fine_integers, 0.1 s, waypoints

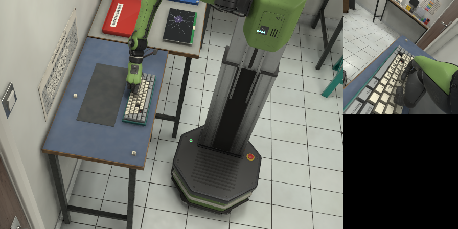R 136 -479 30, -2 2 -100, 99 14 -1, 10, tips 18 29 107, 18 65 108, 7 43 71, -10 40 63. Base. Camera 1375 -138 1517, -61 -8 -79, -26 96 10
13643,-47899,2988,-20458,-23507,-74,1019,1774,2884,10689,1778,6461,10778,654,4344,7118,-989,3981,6254,0,0,0

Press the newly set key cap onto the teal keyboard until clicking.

13712,-47872,2469,-20613,-23475,67,1098,1769,2895,10687,1771,6501,10782,654,4344,7418,-990,4047,6575,4,-2,2
